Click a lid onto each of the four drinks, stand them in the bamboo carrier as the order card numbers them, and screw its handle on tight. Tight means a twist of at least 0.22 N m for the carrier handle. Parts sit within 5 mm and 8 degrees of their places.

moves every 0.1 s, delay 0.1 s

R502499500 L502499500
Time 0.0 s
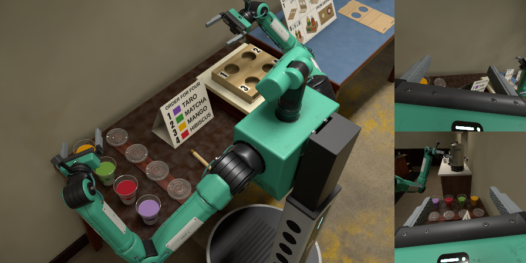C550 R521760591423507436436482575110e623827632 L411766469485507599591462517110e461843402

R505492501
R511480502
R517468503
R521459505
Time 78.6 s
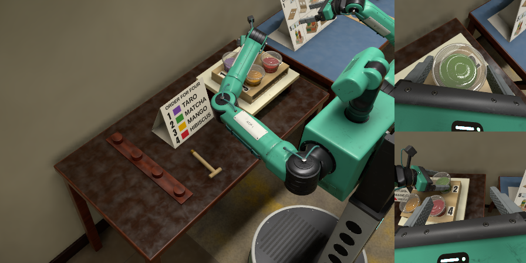C550 R619778650426553541549500587110e736801615 L565824654501571571600500499100e529798529

L500506498
hold
hold
hold
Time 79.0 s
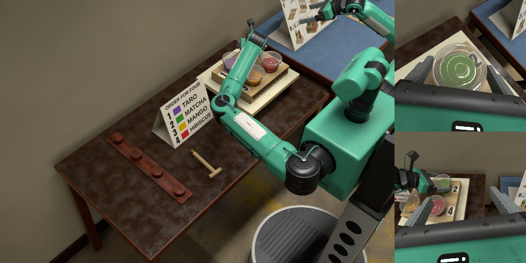C550 R619778650426553541549500587110e736801615 L565827654501570571600500499100e529799529

L500499499500500500510
hold
hold
L500499498
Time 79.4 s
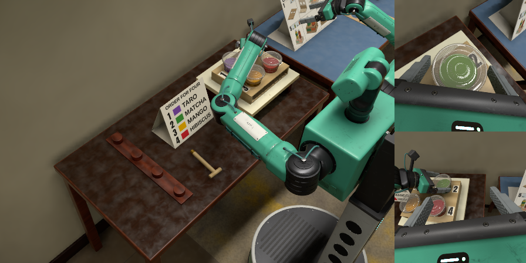C550 R619777650426553541549500587110e736801615 L565827654501571571600500499110e529799529

L499492495
L497480491499499500500
L491471482498497499500
L485471468496495499500
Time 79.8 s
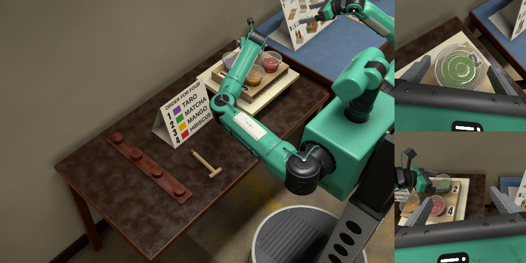C550 R619778650426553541549500587110e736801615 L564823653500571571600500499110e528797529

L479478457495493498460
L477487452494492498460
L476495450494492498460
L476498449494491498467
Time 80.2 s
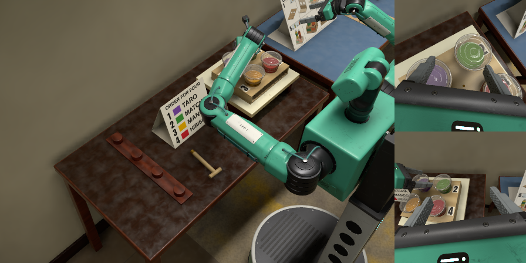C550 R619777650426553541548500587110e736801615 L556814637496575565600498509083e516792520

L475500449493491498500
L475501449493492497500
L475503449494492497500
L475505448494491498500
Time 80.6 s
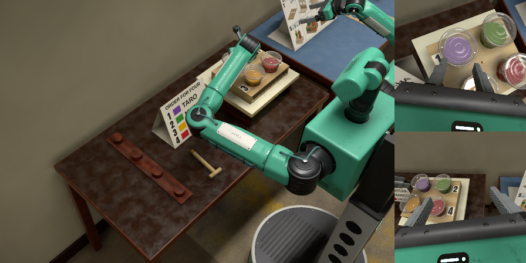C550 R619777650426553541548500587110e736801615 L546814615490581558597496522050e504792506

L476509449493491498500
L477514451493492498500e482504465
L478521453494492498500e484508464
L478526455494492498500e486513464
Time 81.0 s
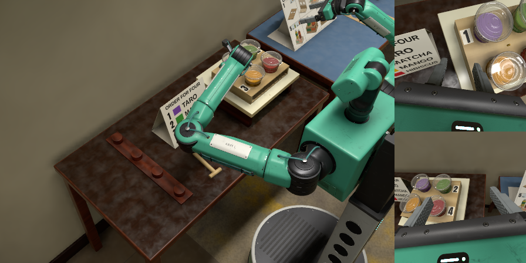C550 R619777650426553541548500587110e736801615 L535818594486586549594495534050e495794490

L479531456494493498500e488515464
L480533458495493498500e490513464
L481533459495493498500e492516463
L481532460495494498500e494516463
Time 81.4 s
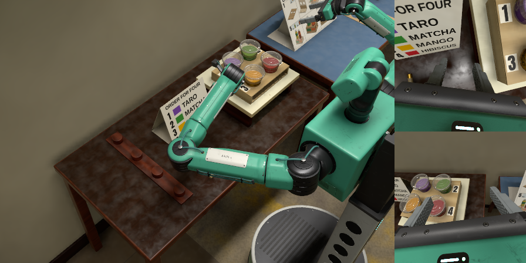C550 R619778650426553541549500587110e736801615 L526830575484590541589496545050e490799473

L481533460495494498500e495513462
L481534459495493498500
L482533459495493498500
L482533460495493498500
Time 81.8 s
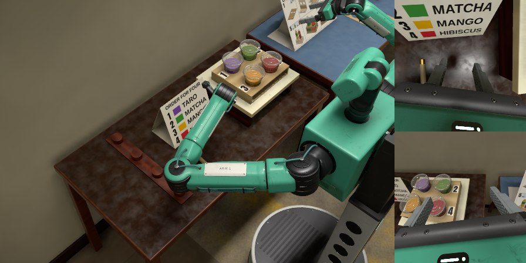C550 R619778650426553541549500587110e736801615 L518845558483593533584496554050e488805456

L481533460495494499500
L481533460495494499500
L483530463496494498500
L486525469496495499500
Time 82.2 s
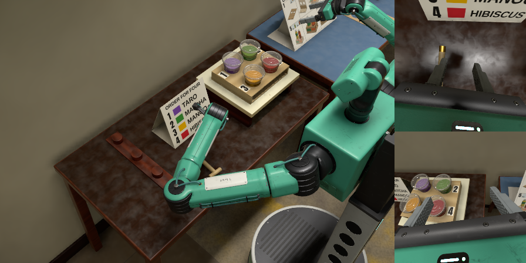C550 R619777650426553541549500587110e736801615 L510860541483595524579499562050e489810440

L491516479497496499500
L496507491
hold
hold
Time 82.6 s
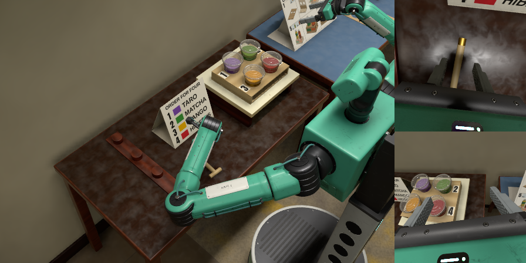C550 R619777650426553541549500587110e736801615 L506868532483597519575500566050e490811431

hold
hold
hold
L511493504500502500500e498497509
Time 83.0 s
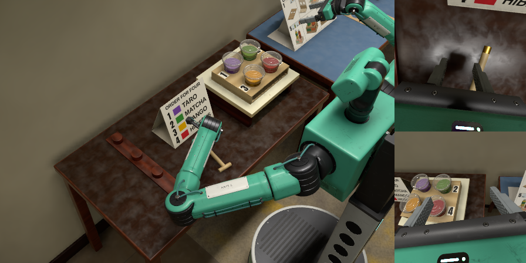C550 R619777650426553541549500587110e736801615 L506868532483597519575500566050e490811431

L522488509500504500500e497497517
L528489512500506501500e497500521
L527494511500505501500
L516497506500503500500
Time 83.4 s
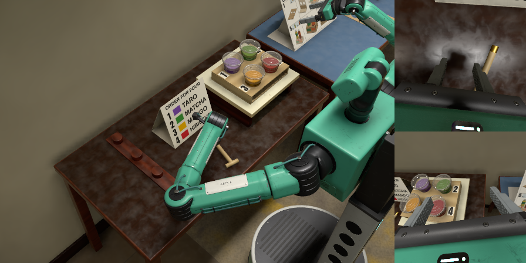C550 R619777650426553541549500587110e736801615 L514864535484597520578500562050e489810437

L505498501
L500499499
hold
hold
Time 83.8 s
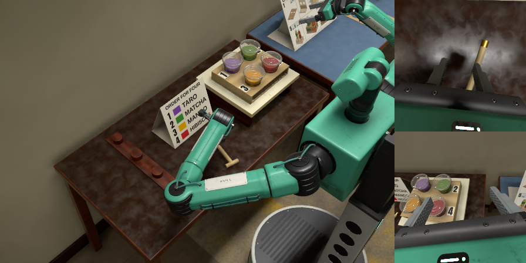C550 R619777650426553541549500587110e736801615 L518863537484597520580500560050e489811441

hold
L510500505500503500500
L520500512500505500500
L524500515500506500500
L522499513500505500500
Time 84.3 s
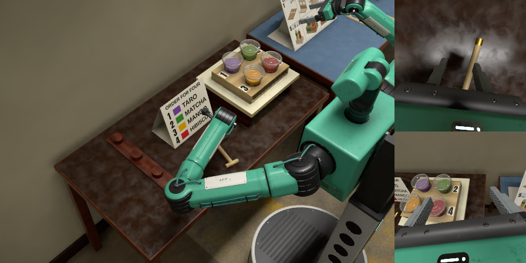C550 R619777650426553541549500587110e736801615 L522864540485597521582500557050e489812445

L513499507501503500500
hold
hold
L500499499500500500500
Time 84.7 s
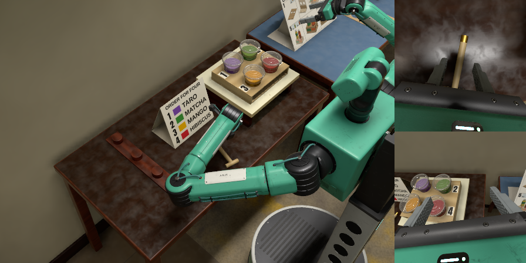C550 R619778650426553541549500587110e736801615 L528864544486597522585500553050e489814451

hold
L501502499
L501513501500501500500
L500523502
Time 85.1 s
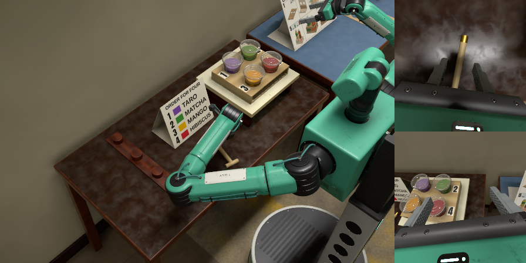C550 R619778650426553541549500587110e736801615 L528864544486597522585500553050e490814451

L500526502500501500500
L500522501
L500519499e502506500
L500515499
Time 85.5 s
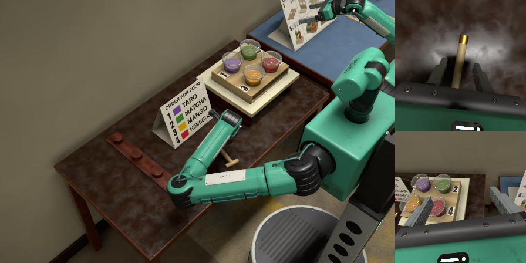C550 R619778650426553541549500587110e736801615 L528875545486597522586500552050e491819451

L500509499
hold
hold
L500499498500500500460
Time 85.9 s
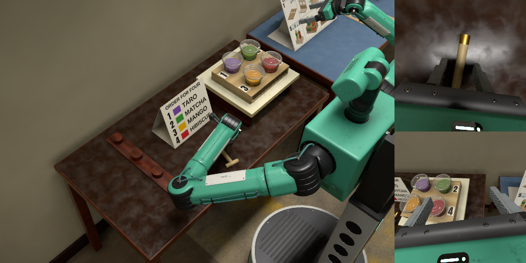C550 R619777650426553541549500587110e736801615 L528879545486597522586500552050e491820451

hold
hold
hold
hold
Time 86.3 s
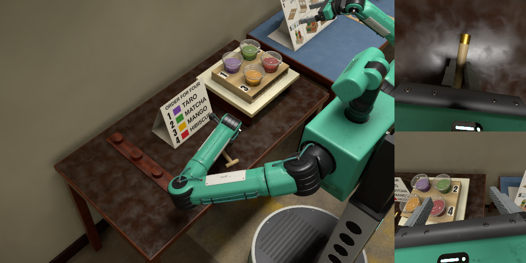C550 R619777650426553541549500587110e736801615 L528879545486597522586500552017e491820451

hold
R497500489504492501500 L506488500498496498500
R494502479508484501500 L514475502496490496500
R492505472511477502500 L522466504493483494500
R491505466513472503460 L529462506490478492500
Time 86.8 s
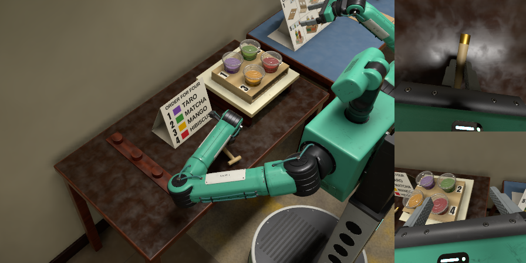C550 R618778646421550535538495592110e734808615 L531874546488598518582499558017e491819455

R491505463514470503460 L533461506488475491500
R491505462514471503464 L535462506488473490500e506483546
R491505462514471503500 L537463507488473490500e504466545
R492506461515470503500 L537463507487473490500e502455539
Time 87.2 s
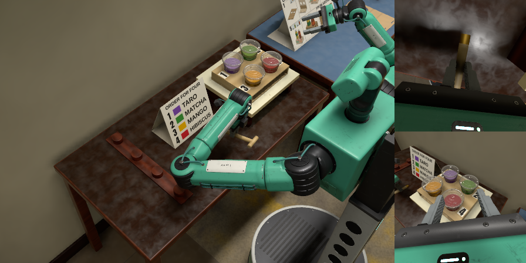C550 R614781631410542508497476597060e728824614 L544858549498600500556502583017e493815473

R493506462515470503500 L537463507487472490500e505461534
R493507462514470502500 L537462508488472489500e509476530
R493507462514470502500 L537462508488472489500
R494507462514470503500 L537463508488472490500
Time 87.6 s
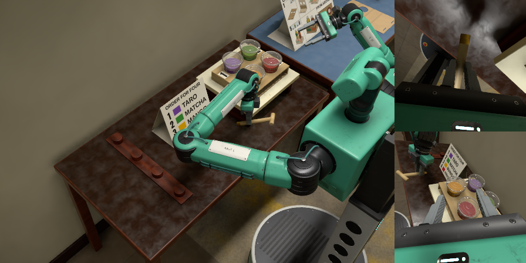C550 R611784615411540476459455579060e721831615 L560842553516597483519513597017e495800488

R495507463514470503500 L538463509488473490500
R496508463514470502500 L538462509488473489500
R496508464514470502500 L537462510488473489500
R497508465514471503500 L535463510488473490500
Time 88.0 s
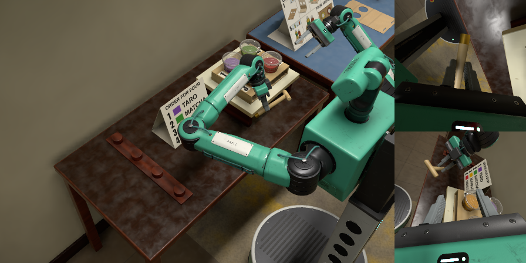C550 R609788600427545448433440543060e710832620 L576826557539589477481532593017e499796497

R498507470512475503500 L531469508490477491500e506498510
R498505476509481502500e481502506 L524475506493482493500e502484504
R499502486505489500500e482500505 L514486503496490496500e499479500
Re489503503 Le499488499
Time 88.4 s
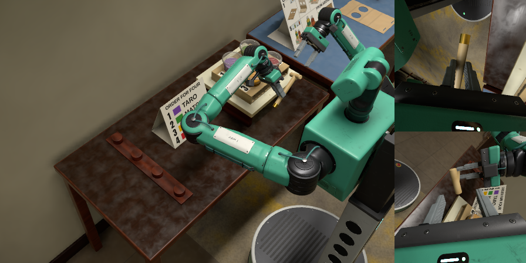C550 R608791587447553434426432504060e697832624 L590813562557580481457549576017e502791502

R500500499
hold
hold
hold
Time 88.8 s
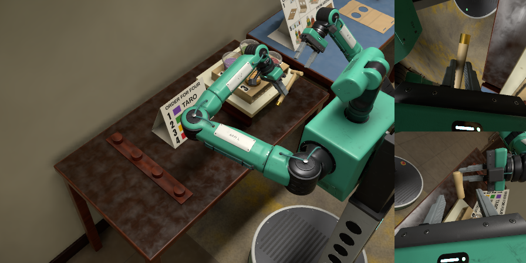C550 R608792586450554433426433501060e695833625 L591811562558579482455550574017e502788502

R500499498
L499499498
hold
L500499498
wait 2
R494507491
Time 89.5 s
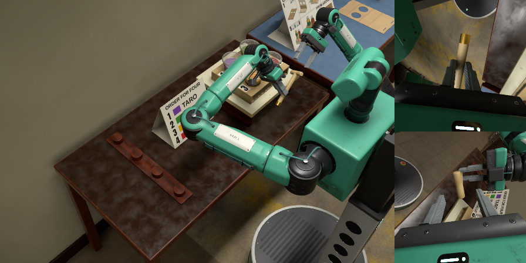C550 R608792586450554433426433501060e695833625 L590812562558579482455550574017e501788501

R488514484500500501500
R484518481
R484518480
R486516481500499500500
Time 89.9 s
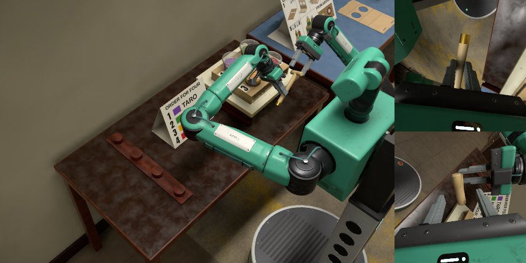C550 R602798580450554432426432501060e692837623 L590812562558579482455550574017e501788501

R487513482
R489511483
R491509486
R495505491
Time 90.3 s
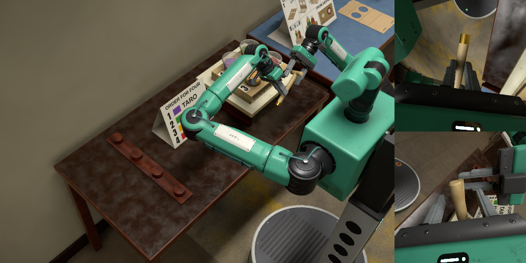C550 R596805573450554432426432500060e687842621 L590812562558579482455550574017e501788501

hold
hold
R500499499500500500460
R500499499500500500460
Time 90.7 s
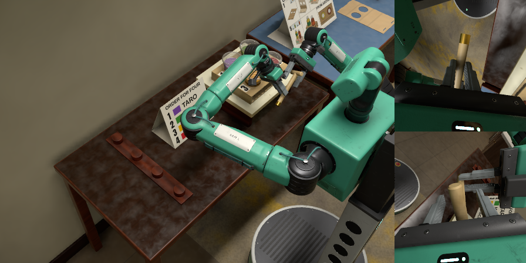C550 R596805572450554432426432501058e687842621 L591812562558579482455550574017e501788501

R500499498500500500461
hold
L500499498
hold
hold
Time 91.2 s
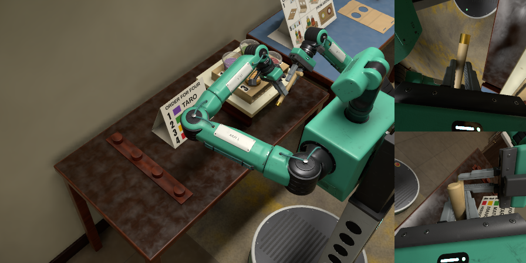C550 R596805572450553432427432501017e687842621 L591812562558579482455550574017e501788501

hold
L500499499500500500540
L500499499500500500540
L500499499500500500540
L500499498500500500522
hold
